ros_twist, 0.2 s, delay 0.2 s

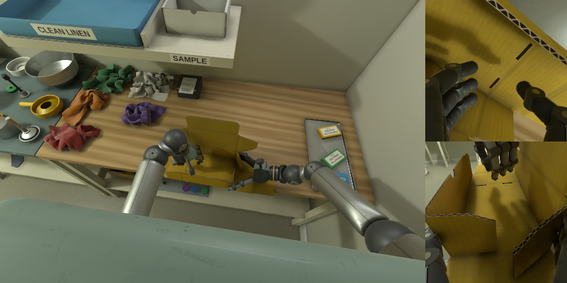R 450 -32 47, 7 95 -31, 100 -7 1, 126, tips 0 -79 144, 23 83 143, 0 81 143, -23 80 144. L 465 160 55, 19 -5 -98, -46 88 -14, 48, tips 0 35 145, 23 -31 147, 0 -31 147, -23 -31 147. Base. Head 8 59. Camera 120 9 813, 51 8 -86, 15 -99 0

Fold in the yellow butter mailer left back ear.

right_twist: {linear: {x: 0.000, y: 0.000, z: 0.000}, angular: {x: 0.00, y: 0.00, z: 0.00}}
right_gripper: {position: 0.126}
right_thumb: {thumb_x: 0.000, thumb_y: 0.000, thumb_z: 0.000}
right_index: {index_x: 0.000, index_y: 0.000, index_z: 0.000}
right_middle: {middle_x: 0.000, middle_y: 0.000, middle_z: 0.000}
right_ring: {ring_x: 0.000, ring_y: 0.000, ring_z: 0.000}
left_twist: {linear: {x: 0.000, y: 0.100, z: 0.023}, angular: {x: -0.32, y: -0.23, z: 1.03}}
left_gripper: {position: 0.034}
left_thumb: {thumb_x: 0.000, thumb_y: -0.026, thumb_z: -0.005}
left_index: {index_x: 0.000, index_y: 0.014, index_z: -0.002}
left_middle: {middle_x: 0.000, middle_y: 0.013, middle_z: -0.002}
left_ring: {ring_x: 0.000, ring_y: 0.013, ring_z: -0.002}
cmd_vel: {linear: {x: 0.000, y: 0.000}, angular: {z: 0.00}}
head: {pan: 0.00, tilt: 0.00}
